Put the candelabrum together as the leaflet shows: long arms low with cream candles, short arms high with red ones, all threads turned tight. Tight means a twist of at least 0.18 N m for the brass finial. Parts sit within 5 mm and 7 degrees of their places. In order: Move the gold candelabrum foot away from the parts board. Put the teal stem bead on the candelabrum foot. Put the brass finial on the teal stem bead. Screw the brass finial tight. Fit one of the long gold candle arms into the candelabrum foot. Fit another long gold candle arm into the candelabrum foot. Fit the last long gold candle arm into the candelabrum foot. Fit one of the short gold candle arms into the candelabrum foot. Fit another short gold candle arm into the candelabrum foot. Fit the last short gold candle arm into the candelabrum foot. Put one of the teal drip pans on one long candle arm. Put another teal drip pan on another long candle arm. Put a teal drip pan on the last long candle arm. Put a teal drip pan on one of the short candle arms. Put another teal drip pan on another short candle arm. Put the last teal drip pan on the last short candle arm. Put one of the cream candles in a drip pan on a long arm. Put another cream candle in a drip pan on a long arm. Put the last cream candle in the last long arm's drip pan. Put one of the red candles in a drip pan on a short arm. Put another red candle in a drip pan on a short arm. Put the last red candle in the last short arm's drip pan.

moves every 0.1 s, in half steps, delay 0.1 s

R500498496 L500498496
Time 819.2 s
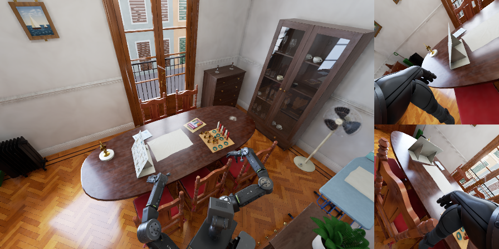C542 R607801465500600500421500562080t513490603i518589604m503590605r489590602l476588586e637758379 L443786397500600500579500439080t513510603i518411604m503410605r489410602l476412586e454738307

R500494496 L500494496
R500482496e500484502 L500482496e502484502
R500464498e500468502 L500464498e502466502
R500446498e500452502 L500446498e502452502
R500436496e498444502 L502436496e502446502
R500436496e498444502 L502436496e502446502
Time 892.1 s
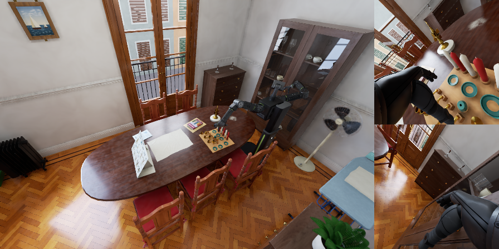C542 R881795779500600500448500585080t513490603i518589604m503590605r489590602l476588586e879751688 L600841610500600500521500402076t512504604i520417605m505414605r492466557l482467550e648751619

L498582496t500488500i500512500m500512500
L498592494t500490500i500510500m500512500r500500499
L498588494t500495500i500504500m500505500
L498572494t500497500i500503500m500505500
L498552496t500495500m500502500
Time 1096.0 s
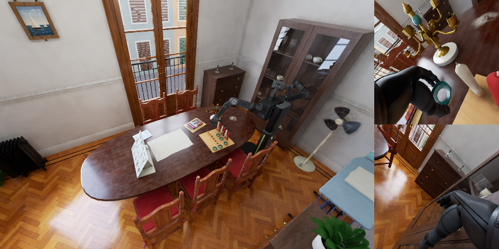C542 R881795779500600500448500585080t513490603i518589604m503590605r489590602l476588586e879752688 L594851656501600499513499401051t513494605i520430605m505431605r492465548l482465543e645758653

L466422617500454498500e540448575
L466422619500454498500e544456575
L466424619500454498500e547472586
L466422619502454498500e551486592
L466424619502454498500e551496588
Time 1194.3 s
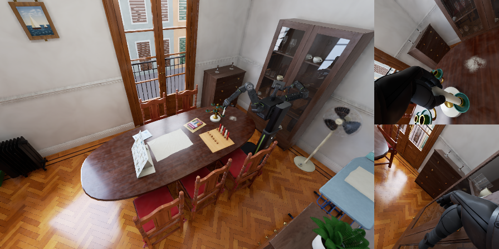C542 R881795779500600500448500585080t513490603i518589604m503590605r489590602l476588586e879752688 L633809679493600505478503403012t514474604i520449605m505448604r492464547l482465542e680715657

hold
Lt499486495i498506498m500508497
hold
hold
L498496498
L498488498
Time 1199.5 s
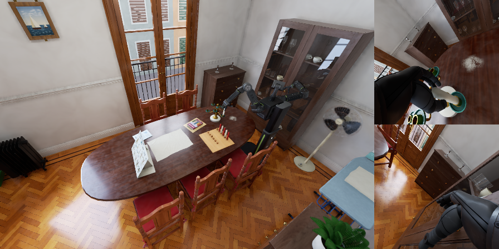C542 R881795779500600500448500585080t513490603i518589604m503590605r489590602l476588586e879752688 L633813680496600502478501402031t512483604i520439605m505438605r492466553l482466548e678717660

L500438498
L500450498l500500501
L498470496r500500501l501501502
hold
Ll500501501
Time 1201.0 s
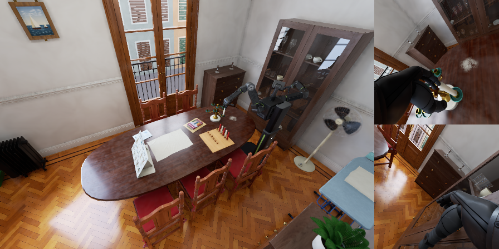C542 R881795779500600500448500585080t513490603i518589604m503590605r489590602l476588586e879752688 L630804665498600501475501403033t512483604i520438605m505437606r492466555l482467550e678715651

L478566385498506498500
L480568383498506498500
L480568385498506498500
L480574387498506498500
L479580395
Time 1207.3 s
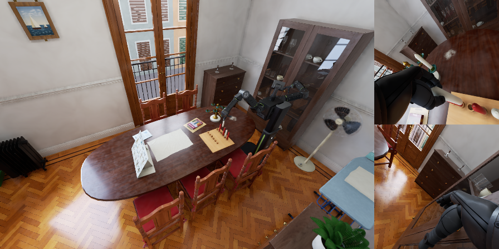C542 R881795779500600500448500585080t513490603i518589604m503590605r489590602l476588586e879752688 L622811631500600500471500404013t513474605i520448605m505450605r491464547l482465543e665722636

L453406579498468498500e537470539
L441432600498458498500e525480533
L434458614500452498500e515492541
L430476622500450498500e504504554
L428486624500448500500
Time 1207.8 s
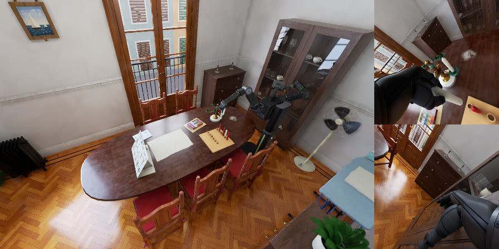C542 R881795779500600500448500585080t513490603i518589604m503590605r489590602l476588586e879752688 L612795649501600498497498400012t513474605i520448605m505450605r491464547l482465543e670719645

L428490624500448500500
L428492626502448500500
L428492626502448500500
L428494624502448500500
L428494624502446500500
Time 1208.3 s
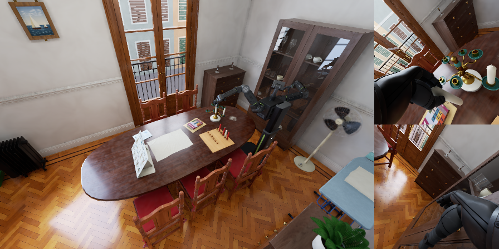C542 R881795779500600500448500585080t513490603i518589604m503590605r489590602l476588586e879752688 L597792676504600498534497406012t513474605i520448605m505450605r491464547l482465543e669725663

L428494624500446500500
L428496624500446500500e486568572
L434514614502452500500
L445544596502460502500
L460562569502472502500
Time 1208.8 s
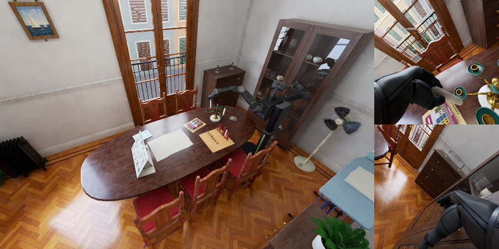C542 R881795779500600500448500585080t513490603i518589604m503590605r489590602l476588586e879752688 L582792701506600499566495425012t513474605i520448605m505450605r491464547l482465543e665740678

L477566539502482502500
L490550514
hold
L500512496
hold
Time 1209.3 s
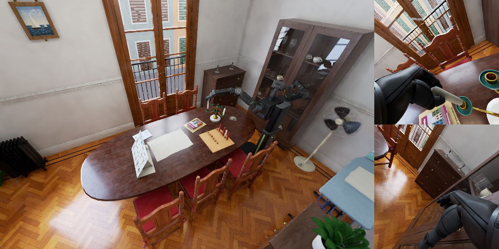C542 R881795779500600500448500585080t513490603i518589604m503590605r489590602l476588586e879752688 L578803708505600500573496432012t513474605i520448605m505450605r491464547l482465543e664747682

hold
L498500498
hold
hold
L500508496
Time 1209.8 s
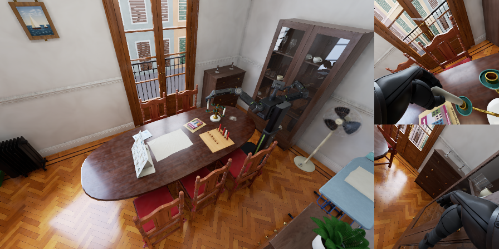C542 R881795779500600500448500585080t513490603i518589604m503590605r489590602l476588586e879752688 L578803708505600500573496432012t513474605i520448605m505450605r491464547l482465543e664747682

L502518494500500502500
L502522494500500504500
L502522494
L502514494
hold
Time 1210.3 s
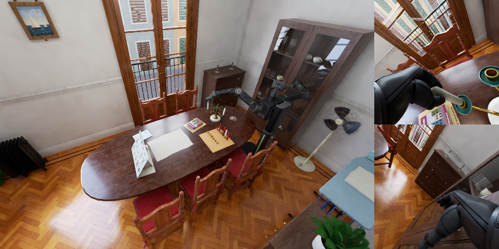C542 R881795779500600500448500585080t513490603i518589604m503590605r489590602l476588586e879752688 L578807708503600500573497432012t513474605i520448605m505450605r491464547l482465543e664747683

hold
hold
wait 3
Lt500485495m499510495
hold
hold
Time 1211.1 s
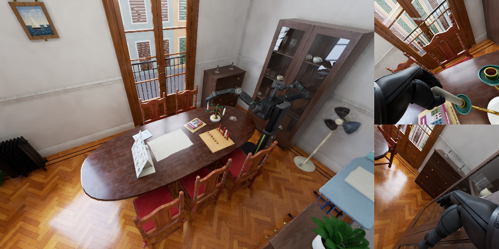C542 R881795779500600500448500585080t513490603i518589604m503590605r489590602l476588586e879752688 L579807708503600500573497432012t512474605i520448605m504450605r491464547l482465543e664747683

L500504496
L500508496
L500512496
L500512496
Le498498496
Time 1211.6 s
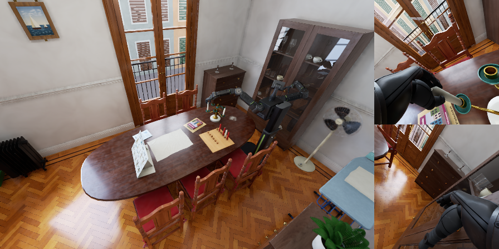C542 R881795779500600500448500585080t513490603i518589604m503590605r489590602l476588586e879752688 L579809707503600500573497432012t512474605i520449605m504450605r491464547l482465543e664748683

L500506498
hold
hold
hold
L500506496
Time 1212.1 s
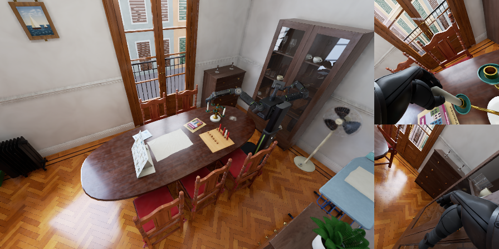C542 R881795779500600500448500585080t513490603i518589604m503590605r489590602l476588586e879752688 L579809708503600500573498432012t512474604i520449605m504450605r491464547l482465543e664747683

hold
hold
L498496496
L498488496500500500500
L498480496
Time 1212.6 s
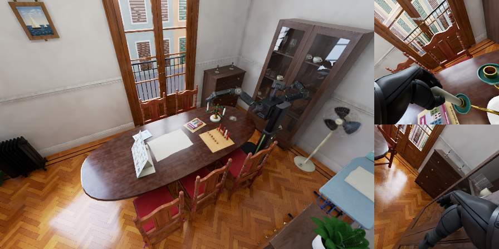C542 R881795779500600500448500585080t513490603i518589604m503590605r489590602l476588586e879752688 L579808707503600499573497432012t512475604i520449605m504450605r491464547l482465543e664747682

L498476498
hold
hold
hold
hold
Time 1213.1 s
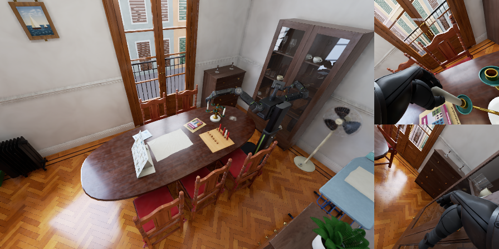C542 R881795779500600500448500585080t513490603i518589604m503590605r489590602l476588586e879752688 L578806707503600500573498432012t512475604i520449605m504450605r491464547l482465543e664746682

L500506498500500498500
L502512498502500494500
L502512498
hold
hold
hold
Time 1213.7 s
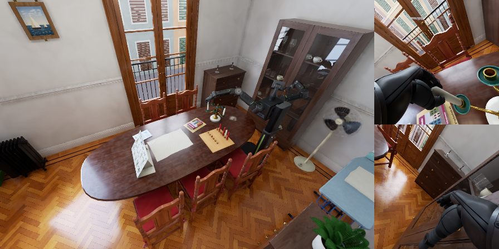C542 R881795779500600500448500585080t513490603i518589604m503590605r489590602l476588586e879752688 L579807708506600500573496432012t512475604i520449605m504450605r491464547l482465543e663747682

hold
L500504498
L500508498
L500512498
L500512498
hold
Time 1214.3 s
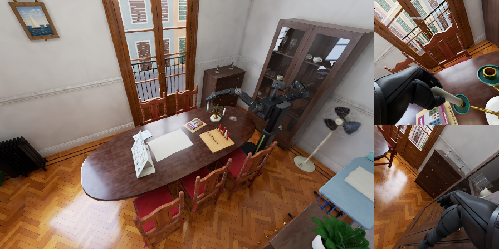C542 R881795779500600500448500585080t513490603i518589604m503590605r489590602l476588586e879752688 L579809708505600500573496432012t512475604i520449605m504450605r491464547l482465543e663748682

hold
hold
L500500496
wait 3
L500510498
L502522498
L502526498
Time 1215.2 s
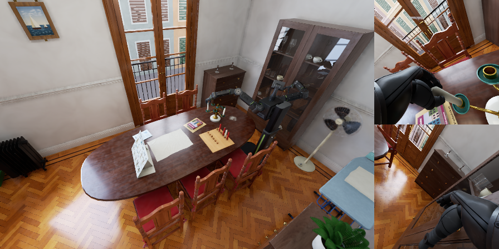C542 R881795779500600500448500585080t513490603i518589604m503590605r489590602l476588586e879752688 L579811708505600500573496432012t512475604i520449605m504450605r491464547l482465543e663749683

L502522498
L500512498
hold
hold
Lt500489497i499505498m501507497
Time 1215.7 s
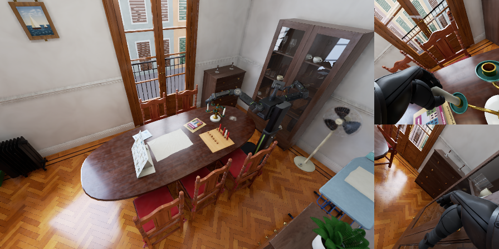C542 R881795779500600500448500585080t513490603i518589604m503590605r489590602l476588586e879752688 L579814708505600500573496432012t512475604i520449605m504450605r491464547l482465543e663750683

Lt500496499i500502499m500502499
Lt500501500i500499500m500499500
Lt500501500i500498500m499499500
Lt500501500i500498500m500498500
Lt500502500i500498500m500498500
Lt500505500i500495500m500493500r500500501l500500501
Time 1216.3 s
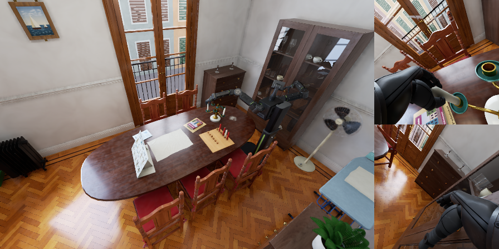C542 R881795779500600500448500585080t513490603i518589604m503590605r489590602l476588586e879752688 L579814708505600500573496432017t512477605i520446605m504448605r491464547l482465543e663750683

Lt500506500i500493500m500491500r500502503l500501503
Lm501493500r500501505l500501502
Lm501496500r500501503l501501504
Li500498500l500500503
Lr500500502
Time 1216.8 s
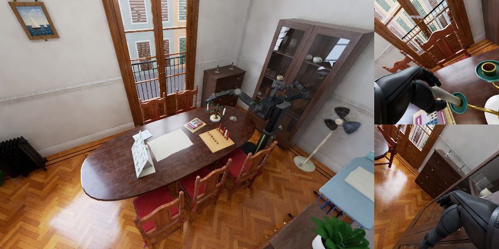C542 R881795779500600500448500585080t513490603i518589604m503590605r489590602l476588586e879752688 L579814708505600500573496432031t512483605i520439605m505439605r491466552l482467547e663750683

L500496498t501500500
L500476498l501500501
L500452498r500500502e506480492
L500438496e508474490
L500440496l500501501e506478492
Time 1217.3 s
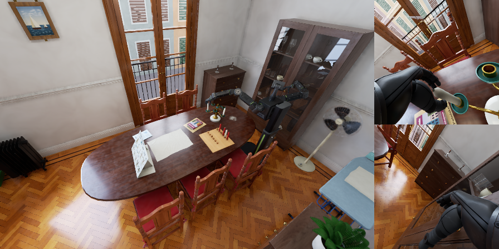C542 R881795779500600500448500585080t513490603i518589604m503590605r489590602l476588586e879752688 L579810708505600500573496432032t513483605i520438605m505438605r491466554l482466549e663748682

L500458496r500500501e504488496
Le502494498
L500494498
hold
hold
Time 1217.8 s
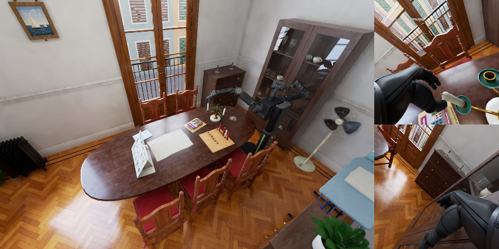C542 R881795779500600500448500585080t513490603i518589604m503590605r489590602l476588586e879751688 L579803708505600500573496432032t513483605i520438605m505438605r491466555l482467550e664746682

hold
L502480492t500501500i500499500m500499500
L509464482
L524470453502496500500
L543490421502494498500e535440485
L555514398504492498500e535434475
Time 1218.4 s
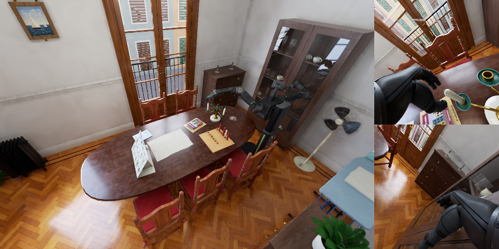C542 R881795779500600500448500585080t513490603i518589604m503590605r489590602l476588586e879751688 L582799702505600501574497433033t513484605i520437605m505437605r491466555l482467550e668739680

L564532384504492496500e529436465
L566540380502492496500e523444459
L566544378502492496500e516450452
L566544378502490496500e508456446
L566546378504490496500e502462440
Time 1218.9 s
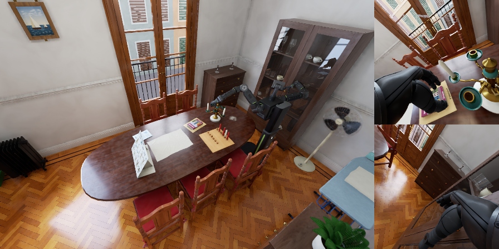C542 R881795779500600500448500585080t513490603i518589604m503590605r489590602l476588586e879752688 L595806677506600505578498438033t513484605i520437605m505437605r491466555l482467550e672727671

L566546378504490496500e496468436
L566546378504492496500e492474432
L566544378502492498500e488478430
L566544380502492498500e484484427
L566544380502492496500e480492425
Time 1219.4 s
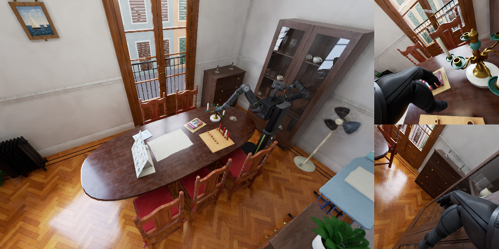C542 R881795779500600500448500585080t513490603i518589604m503590605r489590602l476588586e879752688 L609816652507599509582499443033t513484605i520437605m505437605r491466555l482467550e671721656

L566546380504492496500
L566546380504490496500e470514439
L566546378504490498500e462526451
L564544378504490498500e460530445
L564546380502492498500e458536435
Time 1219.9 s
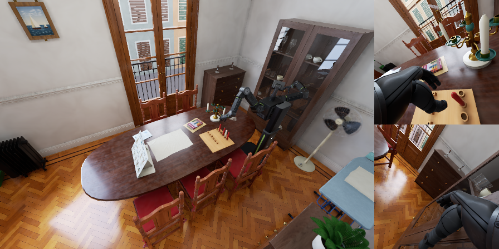C542 R881795779500600500448500585080t513490603i518589604m503590605r489590602l476588586e879752688 L623825628507599513586500449033t513484605i520437605m505437605r491466555l482467550e664724643

L560550390502492498500e452550442
L553556404502492498500e452558446
L536556433
L519550463
L507534484
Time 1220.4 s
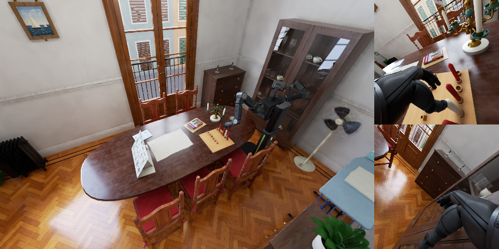C542 R881794778500600500448500585080t513490603i518589604m503590605r489590602l476588586e879752688 L632836610508599515588500453033t513484605i520437605m505437605r491466555l482467550e655734631

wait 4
L500500500
hold
hold
L500500502
hold
hold
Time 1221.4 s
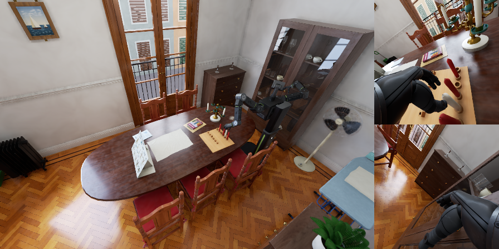C542 R881794779500600500448500585080t513490603i518589604m503590605r489590602l476588586e879752688 L632838610508599515588500453033t513484605i520437605m505437605r491466555l482467550e655735630

hold
L500518500
L500534500502500498500
L500546500
L498548498
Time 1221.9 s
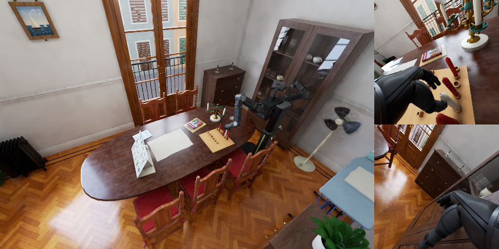C542 R881795779500600500448500585080t513490603i518589604m503590605r489590602l476588586e879752688 L632842610508598515588500453033t513484605i520437605m505437605r491466555l482467550e653738628

L498546500
L500538500
L500526500
hold
hold
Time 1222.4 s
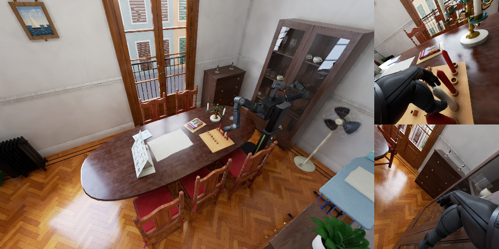C542 R881794779500600500448500585080t513490603i518589604m503590605r489590602l476588586e879752688 L632849610509598516588500453033t513484605i520437605m505437605r491466555l482467550e650743624

hold
Lt500497500i500502500m500503500
Lt500494500i500504500m500505500
hold
Lt500495500i500504500m500505500
Lt500495500i500504500m500505500
